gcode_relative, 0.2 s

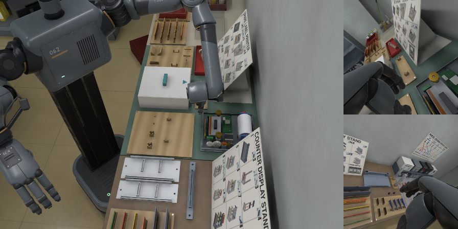R 539 -320 476, 0 0 -100, 100 0 0, 96, tips 17 -13 122, 29 106 123, 6 107 125, -18 107 121. L 425 343 138, 3 -2 -100, 71 -70 4, 34, tips 17 -22 124, 26 -72 124, 6 -71 124, -13 -41 67. Base. Camera 1017 -272 1125, -50 39 -77, 65 76 -5

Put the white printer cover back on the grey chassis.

T2 G91 G1 X-53.9 Y5.1 Z1.3 A0.3 B0.3 C20.5 S33.6
